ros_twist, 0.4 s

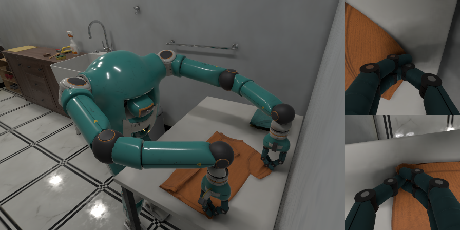R 618 -101 798, -4 -2 -100, -99 -13 4, 0, tips 0 -4 146, 12 3 147, -12 5 147. L 666 217 796, 0 1 -100, 98 20 0, 0, tips 0 -11 138, 12 6 142, -12 5 142. Base. Camera 862 -471 1408, -64 59 -50, 70 71 -6

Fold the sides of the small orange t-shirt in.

right_twist: {linear: {x: -0.002, y: 0.000, z: 0.008}, angular: {x: 0.00, y: 0.00, z: 0.00}}
right_gripper: {position: 0.000}
right_thumb: {thumb_x: 0.000, thumb_y: 0.000, thumb_z: 0.000}
right_index: {index_x: 0.000, index_y: 0.000, index_z: 0.000}
right_middle: {middle_x: 0.000, middle_y: 0.000, middle_z: 0.000}
left_twist: {linear: {x: -0.003, y: 0.000, z: 0.009}, angular: {x: 0.00, y: 0.00, z: 0.00}}
left_gripper: {position: 0.000}
left_thumb: {thumb_x: 0.000, thumb_y: 0.000, thumb_z: 0.000}
left_index: {index_x: 0.000, index_y: 0.002, index_z: -0.002}
left_middle: {middle_x: 0.000, middle_y: 0.003, middle_z: -0.002}
cmd_vel: {linear: {x: 0.000, y: 0.000}, angular: {z: 0.000}}
